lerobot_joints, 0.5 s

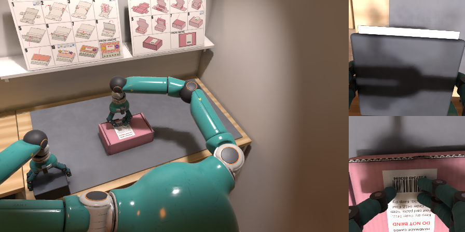R joints 127 35 -85 74 -77 87 -27, 560 11 97, 2 -2 -100, 4 -100 2, 27, tips 0 -23 145, 12 22 147, -12 21 147. L joints 84 109 -56 130 -77 80 -44, 380 352 74, 0 0 -100, 1 -100 0, 122, tips 0 71 146, 12 -68 147, -12 -68 147. Torso joints 373. Base. Camera -293 276 1024, 60 -40 -69, -44 -89 13
{"right_j1.pos": 126.7, "right_j2.pos": 35.0, "right_j3.pos": -85.0, "right_j4.pos": 74.0, "right_j5.pos": -77.5, "right_j6.pos": 86.9, "right_j7.pos": -26.9, "right_grip.pos": 22, "right_thumb_x.pos": 0.0, "right_thumb_y.pos": -23.0, "right_thumb_z.pos": 145.4, "right_index_x.pos": 11.5, "right_index_y.pos": 21.7, "right_index_z.pos": 146.6, "right_middle_x.pos": -11.5, "right_middle_y.pos": 21.4, "right_middle_z.pos": 146.7, "left_j1.pos": 84.4, "left_j2.pos": 108.5, "left_j3.pos": -56.0, "left_j4.pos": 129.6, "left_j5.pos": -77.4, "left_j6.pos": 80.1, "left_j7.pos": -43.8, "left_grip.pos": 97, "left_thumb_x.pos": 0.0, "left_thumb_y.pos": 70.7, "left_thumb_z.pos": 146.1, "left_index_x.pos": 11.5, "left_index_y.pos": -68.1, "left_index_z.pos": 147.0, "left_middle_x.pos": -11.5, "left_middle_y.pos": -68.2, "left_middle_z.pos": 146.7, "t1.pos": 373.0, "forward.pos": 0.0, "left.pos": 0.0, "turn_left.pos": 0.0}

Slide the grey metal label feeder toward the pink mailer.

{"right_j1.pos": 127.4, "right_j2.pos": 38.2, "right_j3.pos": -86.2, "right_j4.pos": 83.5, "right_j5.pos": -76.5, "right_j6.pos": 85.1, "right_j7.pos": -21.0, "right_grip.pos": 26, "right_thumb_x.pos": 0.0, "right_thumb_y.pos": -28.3, "right_thumb_z.pos": 147.3, "right_index_x.pos": 11.5, "right_index_y.pos": 22.1, "right_index_z.pos": 146.7, "right_middle_x.pos": -11.5, "right_middle_y.pos": 21.7, "right_middle_z.pos": 146.6, "left_j1.pos": 84.3, "left_j2.pos": 108.3, "left_j3.pos": -56.0, "left_j4.pos": 129.5, "left_j5.pos": -77.5, "left_j6.pos": 80.0, "left_j7.pos": -43.8, "left_grip.pos": 79, "left_thumb_x.pos": 0.0, "left_thumb_y.pos": 39.1, "left_thumb_z.pos": 149.8, "left_index_x.pos": 11.5, "left_index_y.pos": -43.5, "left_index_z.pos": 150.4, "left_middle_x.pos": -11.5, "left_middle_y.pos": -40.1, "left_middle_z.pos": 149.3, "t1.pos": 373.9, "forward.pos": -0.1, "left.pos": -0.1, "turn_left.pos": 0.0}
